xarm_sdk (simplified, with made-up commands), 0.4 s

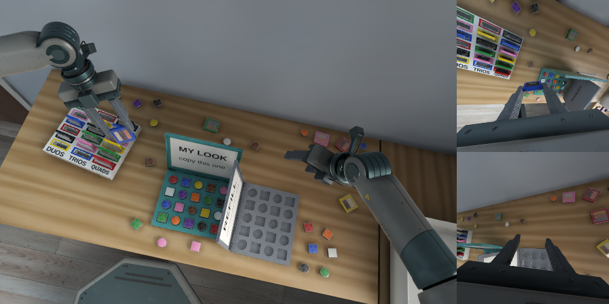R 584 -473 176, 34 30 -89, -22 -89 -39, 68. L 574 33 224, -23 -29 -93, 32 -92 21, 51. Camera 251 -254 978, 38 -2 -93, 14 -99 7
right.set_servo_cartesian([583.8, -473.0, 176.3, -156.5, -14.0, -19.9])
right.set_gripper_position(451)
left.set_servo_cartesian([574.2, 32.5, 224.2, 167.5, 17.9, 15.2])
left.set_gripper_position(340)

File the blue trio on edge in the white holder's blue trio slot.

right.set_servo_cartesian([611.5, -583.8, 127.1, -167.7, -15.5, -8.8])
left.set_servo_cartesian([562.4, 121.5, 189.2, 171.4, 7.3, 1.7])
left.set_gripper_position(301)
